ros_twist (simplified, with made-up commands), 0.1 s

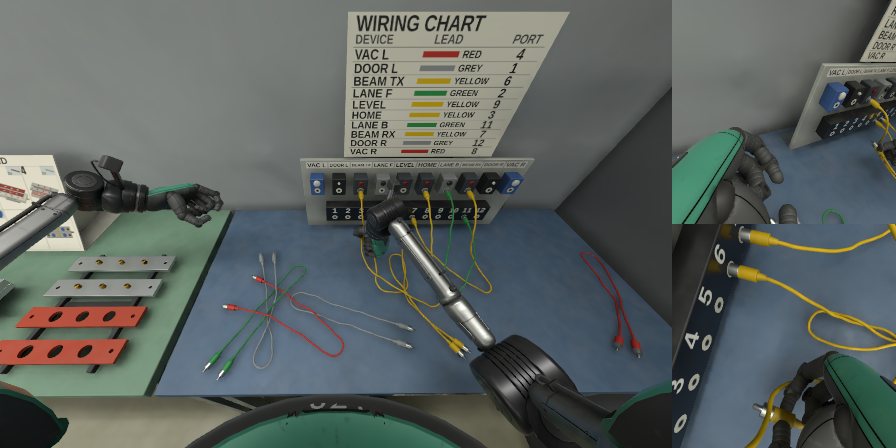R 527 -73 77, 45 59 -67, -6 -73 -68, 1, tips 19 35 106, 20 57 108, 7 45 63, -11 43 56, -22 41 51. L 482 290 216, -22 -73 -65, -97 24 5, 11, tips 17 -28 106, 17 -66 108, 6 -43 74, -10 -40 66, -22 -39 60. Base. Head 0 45. Camera 90 0 595, 70 0 -72, 0 -100 0

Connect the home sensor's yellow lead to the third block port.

right_twist: {linear: {x: 0.112, y: 0.013, z: -0.054}, angular: {x: 0.00, y: 0.03, z: -0.24}}
right_gripper: {position: 0.000}
right_thumb: {thumb_x: 0.000, thumb_y: 0.000, thumb_z: 0.000}
right_index: {index_x: 0.000, index_y: 0.000, index_z: 0.000}
right_middle: {middle_x: 0.000, middle_y: 0.000, middle_z: 0.000}
right_ring: {ring_x: 0.000, ring_y: 0.000, ring_z: 0.000}
right_little: {little_x: 0.000, little_y: 0.000, little_z: 0.000}
left_twist: {linear: {x: 0.000, y: 0.000, z: 0.000}, angular: {x: 0.00, y: 0.00, z: 0.00}}
left_gripper: {position: 0.011}
left_thumb: {thumb_x: 0.000, thumb_y: 0.000, thumb_z: 0.000}
left_index: {index_x: 0.000, index_y: 0.000, index_z: 0.000}
left_middle: {middle_x: 0.000, middle_y: 0.000, middle_z: 0.000}
left_ring: {ring_x: 0.000, ring_y: 0.000, ring_z: 0.000}
left_little: {little_x: 0.000, little_y: 0.000, little_z: 0.000}
cmd_vel: {linear: {x: 0.000, y: 0.000}, angular: {z: 0.00}}
head: {pan: 0.00, tilt: 0.00}
